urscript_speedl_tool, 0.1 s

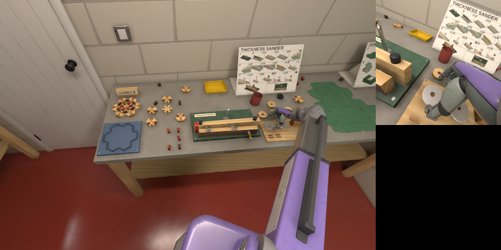R 479 775 612, -34 94 -3, -9 0 100, 45, tips 15 4 122, 15 92 121, 6 36 87, -8 31 78, -18 32 70. Base. Camera 828, 0 80 60, 100 0 0

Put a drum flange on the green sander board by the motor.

speedl(in_tool([-0.008, -0.003, 0.025, 0.00, 0.00, 0.00]), a=5)
rq_move(131)
set_thumb([0.000, 0.000, 0.000])
set_index([0.000, 0.000, 0.000])
set_middle([0.000, 0.000, 0.000])
set_ring([0.000, 0.000, 0.000])
set_little([0.000, 0.000, 0.000])
set_base([0.000, 0.000, 0.00])
